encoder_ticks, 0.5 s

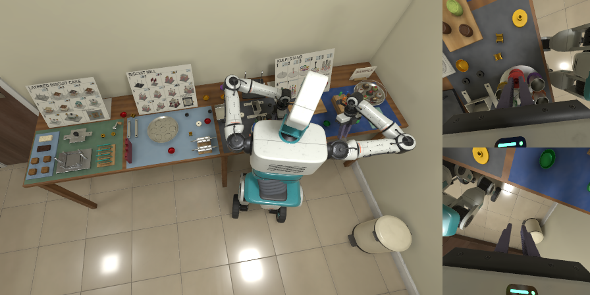R joints 112 83 -102 129 -75 113 22, 252 -381 964, -28 -14 -95, 43 -90 0, 26. L joints 105 12 -103 108 -79 77 7, 354 -5 908, 0 0 -100, -100 -8 0, 15. Torso joints 332. Base. Camera -494 247 2175, 45 6 -89, 10 -100 -2
3327,2996,887,3517,1195,3335,2299,26,3244,2189,877,3275,1154,2919,2131,15,332,0,0,2048

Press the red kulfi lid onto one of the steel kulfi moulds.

3329,2994,888,3517,1197,3337,2298,26,3243,2189,876,3278,1154,2919,2133,0,331,0,0,2048
